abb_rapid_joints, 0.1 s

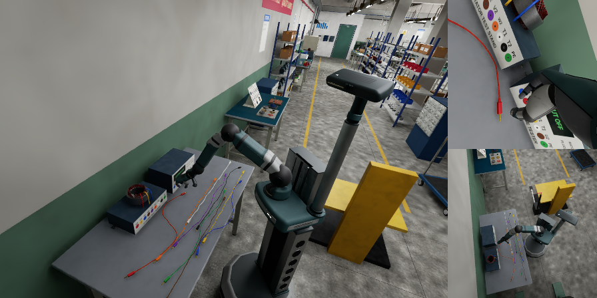R joints 46 56 99 -15 -28, 480 -444 82, -13 -28 -95, 91 -41 0, 15, tips 15 26 125, 15 67 125, 6 43 74. Torso joints 747. Base. Camera 698 741 1108, -33 -79 -51, -94 34 8
MoveAbsJ [46.3,56.0,98.7,-15.1,-28.2], vmax, fine, tool0;
g_MoveTo 14.5;
Set_thumb [15.4,25.8,124.6];
Set_index [14.9,67.5,125.4];
Set_middle [6.1,43.3,74.2];
Set_torso [747.2];
Set_base [0.0,0.0,0.0];

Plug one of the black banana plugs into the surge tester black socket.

MoveAbsJ [48.0,55.4,100.0,-15.9,-28.3], vmax, fine, tool0;
g_MoveTo 14.3;
Set_thumb [15.2,25.4,124.6];
Set_index [14.7,67.2,125.3];
Set_middle [6.5,43.3,73.7];
